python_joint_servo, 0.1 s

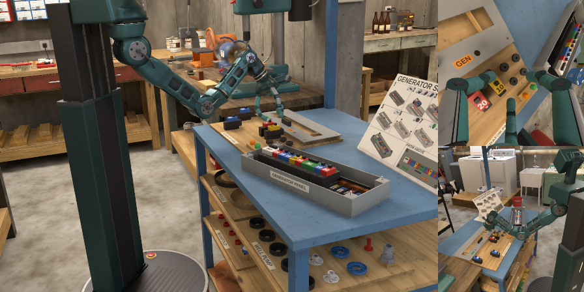R joints -53 40 92 -18 -99 143, 479 329 115, 38 -44 -81, -40 -87 29, 62, tips 0 -39 152, 34 20 153, -34 20 152. Torso joints 578. Base. Camera 888 -1246 576, -36 87 -34, 93 36 -6
arm.servo_j([-0.920, 0.702, 1.599, -0.313, -1.731, 2.500])
arm.gripper.move(0.062)
arm.move_thumb(0.000, -0.039, 0.152)
arm.move_index(0.034, 0.020, 0.153)
arm.move_middle(-0.034, 0.020, 0.152)
torso.move(0.578)
base.move(0.000, 0.000, 0.000)

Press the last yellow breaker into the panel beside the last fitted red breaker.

arm.servo_j([-0.913, 0.678, 1.585, -0.297, -1.697, 2.504])
